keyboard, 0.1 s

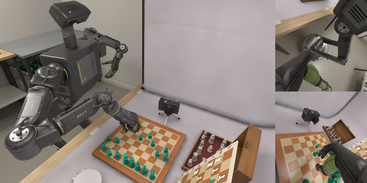R -43 604 594, 2 100 0, 100 -2 4, 24, tips 15 27 124, 24 67 125, 7 66 126, -10 41 65, -21 39 60. L -266 598 1235, -87 48 10, -24 -60 76, 96, tips 15 12 123, 21 -106 124, 4 -106 125, -13 -107 122, -28 -104 102. Base. Camera 1453, -1 55 84, 100 1 0

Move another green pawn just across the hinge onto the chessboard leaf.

R> a6 s1 q4
